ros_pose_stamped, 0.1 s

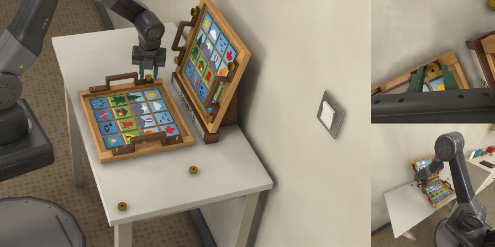R 573 25 874, 9 14 -99, 84 -54 0, 33. Base. Camera -175 -1270 2019, 43 60 -67, 85 -52 8
pose: {position: {x: 0.5725, y: 0.0250, z: 0.8742}, orientation: {x: -0.875, y: -0.477, z: -0.072, w: 0.039}}
gripper: {position: 0.0334}
base: {forward: 0.0000, left: 0.0000, turn_left: 0.000}

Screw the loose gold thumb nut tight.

pose: {position: {x: 0.5724, y: 0.0257, z: 0.8730}, orientation: {x: -0.809, y: -0.586, z: -0.052, w: 0.020}}
base: {forward: 0.0000, left: -0.0001, turn_left: 0.000}
